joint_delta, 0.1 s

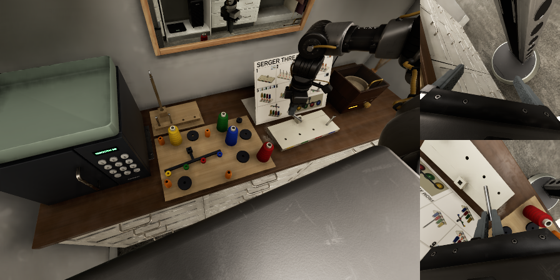R joints 98 62 -118 94 -76 0 63, 451 -527 1071, -9 -10 -99, -85 53 2, 9. L joints -32 39 -7 125 -72 -20 134, 123 202 909, -9 -66 -75, -57 65 -51, 110. Torso joints 938. Base. Head -22 57. Camera 115 -26 1620, 50 -20 -84, -37 -93 0

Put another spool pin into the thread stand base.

R498508502497510503487491 L500500500500500501499500 B500500500 E501500
